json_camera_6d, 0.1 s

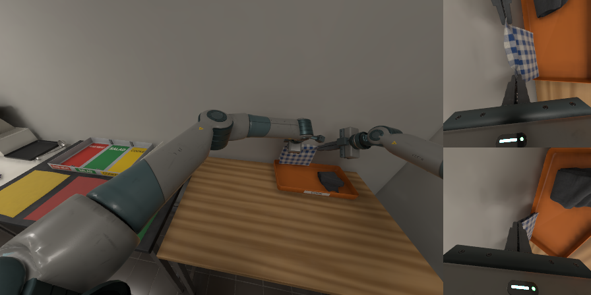R 516 4 770, -23 16 96, -14 97 -19, 2. L 366 -8 795, 26 23 94, -13 97 -20, 3. Base. Camera 1470, 0 -81 -59
{"right": {"position": [0.516, 0.004, 0.770], "rotation": [0.965, 0.174, 0.198, -0.136, 0.972, -0.193], "gripper": 0.002}, "left": {"position": [0.366, -0.008, 0.795], "rotation": [0.956, 0.072, -0.284, -0.132, 0.971, -0.197], "gripper": 0.003}, "base": [0.000, 0.000, 0.000]}

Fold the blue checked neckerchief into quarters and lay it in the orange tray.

{"right": {"position": [0.517, 0.004, 0.771], "rotation": [0.965, 0.175, 0.196, -0.137, 0.972, -0.193], "gripper": 0.000}, "left": {"position": [0.365, -0.007, 0.796], "rotation": [0.956, 0.073, -0.283, -0.132, 0.971, -0.197], "gripper": 0.001}, "base": [0.000, 0.000, 0.000]}
